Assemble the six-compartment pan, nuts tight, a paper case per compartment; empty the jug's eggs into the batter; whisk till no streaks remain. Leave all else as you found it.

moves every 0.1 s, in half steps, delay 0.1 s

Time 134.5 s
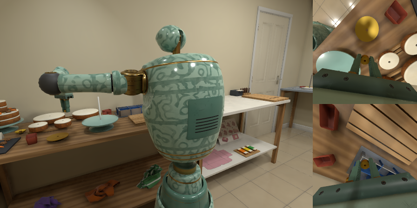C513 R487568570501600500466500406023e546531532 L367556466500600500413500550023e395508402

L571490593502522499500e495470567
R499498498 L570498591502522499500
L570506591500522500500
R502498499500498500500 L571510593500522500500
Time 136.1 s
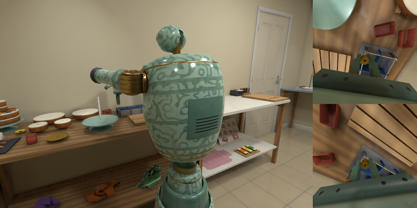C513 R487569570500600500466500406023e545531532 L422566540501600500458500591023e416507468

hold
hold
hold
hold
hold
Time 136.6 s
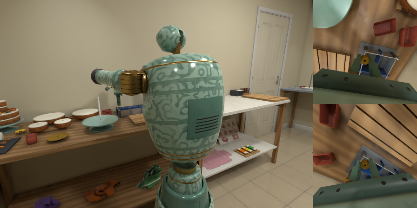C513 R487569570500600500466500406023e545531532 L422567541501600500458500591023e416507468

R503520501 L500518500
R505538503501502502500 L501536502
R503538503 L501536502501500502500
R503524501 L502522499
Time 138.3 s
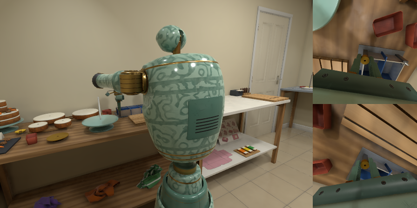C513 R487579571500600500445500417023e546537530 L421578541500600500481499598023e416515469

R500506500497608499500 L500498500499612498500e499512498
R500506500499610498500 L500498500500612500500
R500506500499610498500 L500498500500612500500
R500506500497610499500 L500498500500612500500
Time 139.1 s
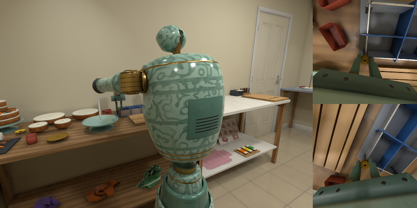C513 R487580571500600500420500559023e546536531 L421578541500600500600500506022e416522468

R502506499497610499500 L498498501502612499500
R502506499497610499500 L498498501502612499500e500508500
R502506499497608499500 L498498501500610500500
R502506499497608499500 L498498501500612500500
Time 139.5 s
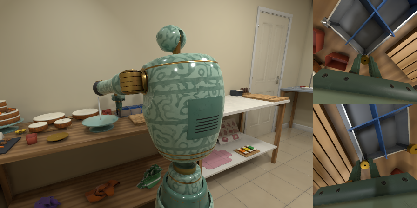C513 R487580571499600501488499599023e546536531 L421578541500600500571500429022e417525468

R504506499496608499500 L498498501500612500500
R504506499496610499500 L499498503500612500500
R502506499496610499500 L499498503500612500500
R502506499496608499500 L499498503500612500500
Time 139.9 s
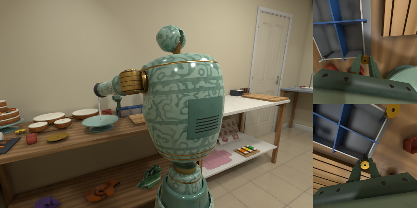C513 R487580571500600501572500569022e546535531 L421578541500600500483500402022e418528468

R502506499496608499500 L499498503499612498500
R502506499497608499500 L499496503499610498500
R502504499497608499500 L499496503502610499500
R503504497497610499500 L501496502502612499500
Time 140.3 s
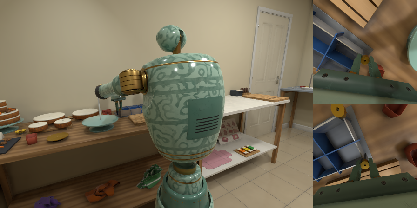C513 R487580571500600501600500506022e546535531 L421578541500600500421500439022e419531469

R503504497497608499500 L501496502502612499500
R503504497497608499500 L501496502502612499500
R501504497498602501500e506496506 L501496502501604497500
R501504497498564501500 L501496502499564498500
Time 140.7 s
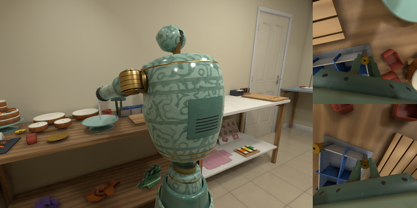C513 R487580571500600501567501426022e547534532 L421578541500600500404500527022e420534469

L501496502500524500500
R502504499498504501500
hold
R502504499498494501514 L501496502502490499514
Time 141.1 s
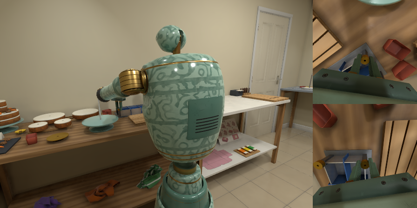C513 R487580571500600501559501419022e548534532 L421578541500600500407500538022e420534469

R500500500498452501500 L501496502500450500500
R500496500500408500500 L500496500500408500500e491482499
R499492498503390501500 L501496497500390500500
R499496496503386501500 L501498497500388500500
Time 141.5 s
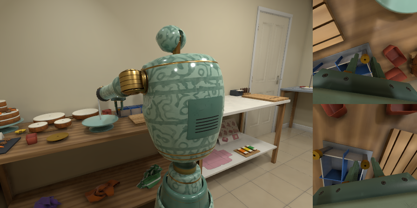C513 R487580572500600500589500454036e547534532 L421578541500600500400500492036e419531469

R499498498501384502500 L502500499500386500500
R500498500500384500500 L500500500500386500500
R499498498502386499500 L499498498500386500500
R499500498503386501500 L499498498500386500500
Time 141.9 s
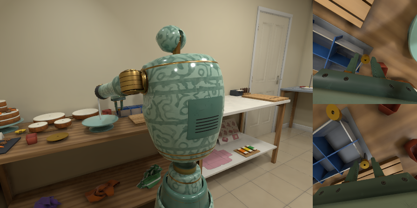C513 R487579571500600500592500539036e546535531 L421578541500600500441500419036e418529468

R499500498503386501500 L501498497500386500500
R501500497503386501500 L501500497498386501500
R501498497501386502500 L502498499498386501500
R501498497501386502500 L502498499500388500500
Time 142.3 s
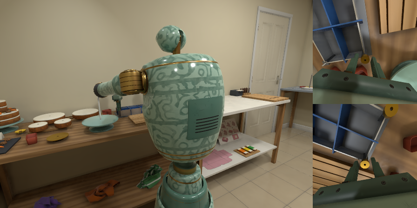C513 R487579571500600500530500595036e546536531 L421578541500600500524500403036e417526468

R499498498503384501500 L501498497501386502500
R499500498503386501500 L499500498500386500500
R501500497503386501500 L499500498500386500500e496476501
R502498499503386501500 L502498499500386500500
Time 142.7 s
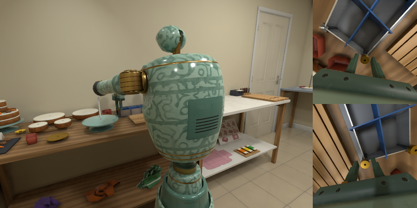C513 R487579571500600500447500585036e546536531 L421578541500600500589500455036e416523468

R502498499503384501500 L502498499500386500500
R501498497503384501500 L501500497500386500500
R501500497503386501500 L501498497500386500500
R502500499503386501500 L502498499500388500500
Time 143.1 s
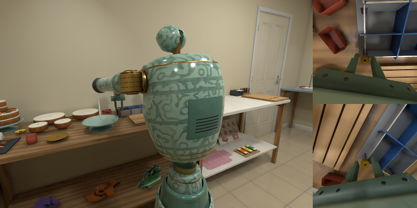C513 R487579571500600500401500513036e546537530 L421578541500600501592500539036e416519468

R502500499503386501500 L502498499500386500500
R502498499503388501500 L502498499500388500500
R502498499501386502500 L500498500500388500500
R503498501501384502500 L500498500500386500500
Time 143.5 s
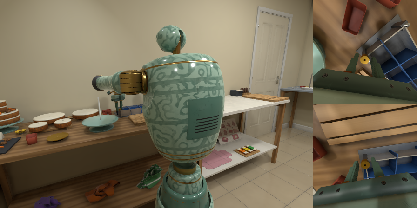C513 R487579571500600500426500433036e546537530 L421578541500600500530500595036e416516469

R501498502503386501500 L502500499500386500500
R500500500503402501464 L501498497500402500464
R499500498500482500500 L499498498500482500500
R501498497499568498500 L499498498500568500500e500504500
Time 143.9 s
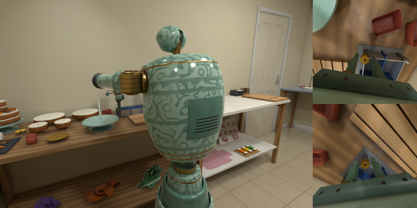C513 R487579571500600500489500401023e546537530 L421578541500600500460500592022e416513469

R501498497499608498500 L500498500500608500500
R501498497497614499500 L500498500500614500500
R499498498497614499500 L500498500500614500500
R499498498497614499500 L500498500500614500500
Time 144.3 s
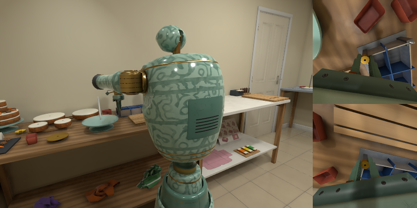C513 R487579571500600501422500437022e546537530 L421578541500600500536500593022e416517469

R499498498497616499500 L500498500499614498500
R500498500497616499500 L500498500499614498500
R500498500497614499500e503492503 L500498500499614498500
R502498499497614499500 L500498500502612499500
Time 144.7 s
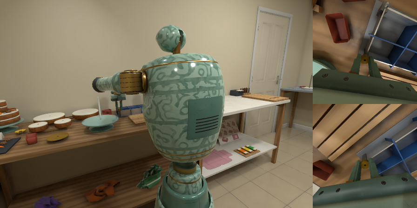C513 R487580571500600501402500520022e546537530 L421578541500600500594500533022e416521468

R502498499497614499500 L500498500501614497500
R502498499497614499500 L500498500499614498500
R502498499497614499500 L500498500500612500500e503508501
R502498499497614499500 L501498502500614500500
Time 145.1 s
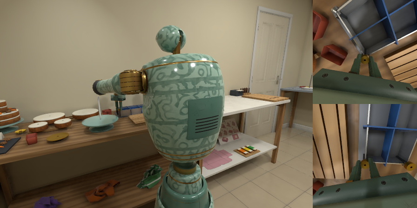C513 R487580571500600501452499588022e546536531 L421578541500600500586500450022e416524468

R502498499497614499500 L501498502499614498500
R502498499496614499500 L501496502499612498500
R502498499496616499500 L501496502502614499500
R504498499496614499500 L501496502502614499500
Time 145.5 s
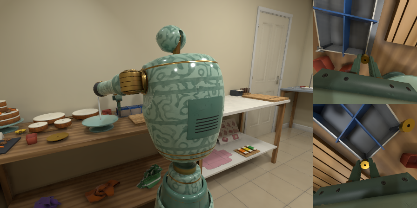C513 R487580571500600501536499593022e546535531 L421578541500600500518500402022e417527468

R504498499496614499500 L503496501500614500500
R504498499496616499500 L503496501500614500500
R504498499496614499500 L503496501499614498500
R504498499498614501500 L502496499499614498500
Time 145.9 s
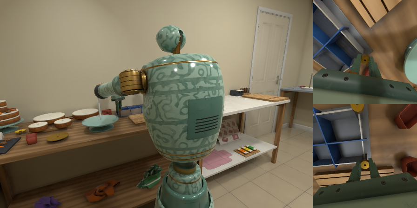C513 R487580571500600501594500533022e546535531 L421578541499600500437500423022e419530469

R503496497498614501500 L502496499499614498500
R503496497497614499500 L502496499500614500500
R503496497497614499500 L502496499502612499500
R501496497498606501500 L502496499501604497500
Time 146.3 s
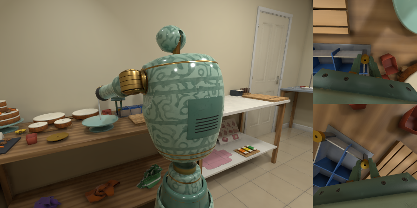C513 R487580571500600501586500449022e547534532 L421578541500600500400500498022e420533469

R501496497498566501500 L502496499500568500500
R502496499498522501500
hold
hold
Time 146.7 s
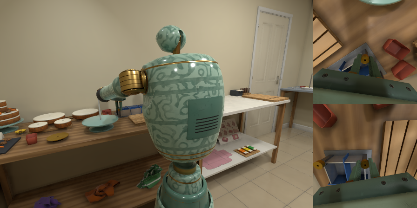C513 R487580571500600500559500419022e547534532 L421578541500600500407500537022e420534469

hold
hold
L502494499
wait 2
R500496500500452500514 L502494499500452500514e495486497
R500496500501404502500 L502494499500404500500
R499498498501388502500 L499498498500390500500
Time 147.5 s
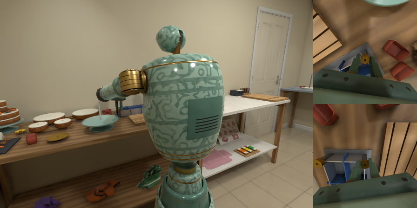C513 R487579571500600500577500436036e547534532 L421577541500600500401500513036e420532469

R499502498503386501500 L499500498500388500500
R499500498503384501500 L499500498500386500500
R501498497502386499500 L501498497500386500500
R499498498502386499500 L501498497500386500500
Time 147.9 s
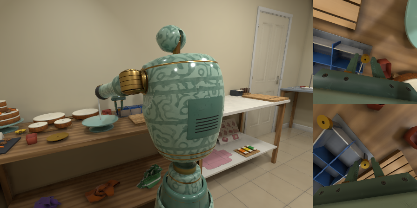C513 R487579571500600500598500518036e546535531 L421577541500600500425500434036e418529469

R499500498501386502500 L499498498501388502500
R499500498501384502500 L499500498500386500500
R501498497503386501500 L502500499500386500500
R501498497503386501500 L502498499500386500500
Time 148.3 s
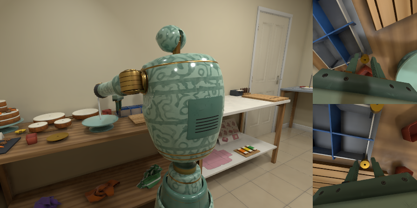C513 R487579571500600500550500587036e546535531 L421578541500600500502500400036e417527468

R502498499503386501500 L501496497500386500500
R499498498503386501500 L501498497500386500500e494476500
R499498498503386501500 L499498498498388501500
R501498497503386501500 L499498498500386500500
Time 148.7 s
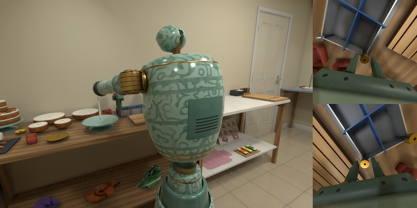C513 R487579571500600500466500594036e546536530 L421577541500600500578500437036e416523468

R501498497503386501500 L502500499500386500500
R501500497503386501500 L501498497500388500500
R502500499503386501500 L502498499500388500500
R502498499503384501500 L502498499500386500500
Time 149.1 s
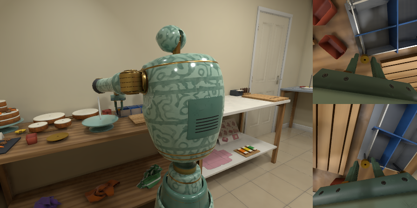C513 R487579571500600500406500535036e546537530 L421577541500600500598500518036e416520468

R502498499503386501500 L502498499500386500500
R502500499502386499500 L501498497500388500500
R502500499502384499500 L500498500500386500500
R502498499501386502500 L500500500500386500500
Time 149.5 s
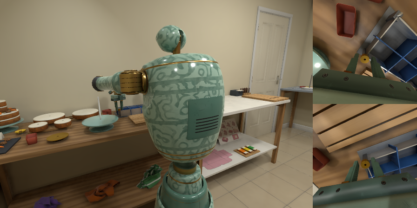C513 R487580571500600500413500450036e545537530 L421577541500600500551500586036e416516468

R503498501501386502500 L502498499500386500500
R501498502503386501500 L501498497498386501500e503476503
R500498500503402501464 L501498497498402501464
R499498498501482502500 L500498500500482500500
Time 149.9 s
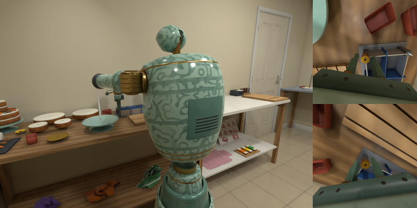C513 R487579571500600500480500402036e545537530 L421577541500600500468500595036e417512469

R501500497498568501500 L500498500502568499500
R501498497497608499500 L499498498502606499500
R501498497497616499500 L499498498502614499500
R501498497497614499500 L499498498502614499500
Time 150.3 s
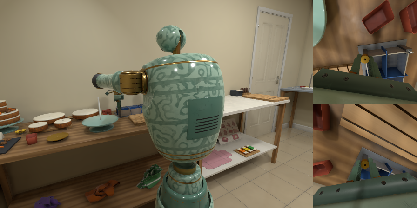C513 R487579571500600500437500422023e546537530 L421577541500600500515500599022e416516469

R501498497497614499500 L500498500500614500500
R501498497497616499500e504492505 L500498500500614500500
R502498499497614499500 L500498500502614499500
R500498500497614499500 L500498500501614497500
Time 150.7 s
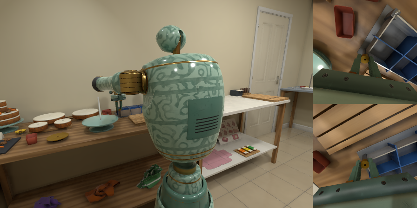C513 R487579571500600500400500498022e546536531 L421577541500600500585500553022e416520468

R502498499497616499500 L500498500499614498500
R502498499497614499500 L500498500500614500500e503508501
R502498499497614497500 L500498500502614499500
R502498499497614497500 L501498502499612498500
